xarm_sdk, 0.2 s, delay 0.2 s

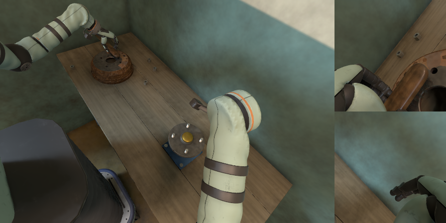R 539 -202 224, 0 0 -100, 100 0 0, 81, tips 13 -10 103, 18 89 104, 3 90 105. L 505 472 96, -1 -1 -100, -99 14 0, 22, tips 16 -23 104, 13 -59 105, 1 -57 105. Base. Camera 234 -257 632, 41 40 -82, 78 -61 10
right.set_servo_cartesian([538.9, -201.5, 224.3, -179.9, 0.1, 90.1])
right.set_gripper_position(850)
right.move_thumb(12.6, -10.3, 103.3)
right.move_index(17.8, 89.0, 104.3)
right.move_middle(3.4, 89.6, 105.3)
left.set_servo_cartesian([504.7, 472.1, 95.8, 179.7, -0.4, -98.2])
left.set_gripper_position(237)
left.move_thumb(16.3, -22.8, 103.6)
left.move_index(12.8, -58.6, 105.0)
left.move_middle(0.7, -57.2, 105.0)
base.move(0.0, 0.0, 0.0)

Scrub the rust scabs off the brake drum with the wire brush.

right.set_servo_cartesian([539.3, -200.8, 224.1, -179.9, 0.1, 90.1])
left.set_servo_cartesian([495.8, 423.0, 93.0, 180.0, -0.1, -99.1])
left.set_gripper_position(87)
left.move_thumb(18.1, -59.6, 85.4)
left.move_index(16.6, -29.9, 92.9)
left.move_middle(2.4, -46.7, 101.1)
base.move(0.0, 0.1, 0.0)
